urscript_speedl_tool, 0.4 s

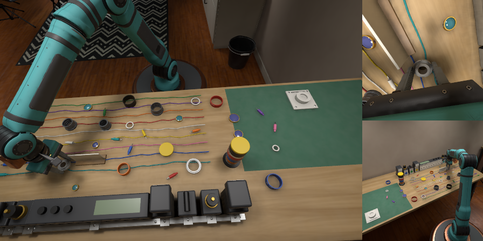R -501 653 207, 1 100 0, -16 0 -99, 46. Base. Camera 1432, -4 85 52, 100 5 0

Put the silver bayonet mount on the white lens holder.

speedl(in_tool([0.002, 0.001, -0.030, 0.00, 0.00, 0.00]), a=5)
rq_move(170)
set_base([0.000, 0.000, 0.000])
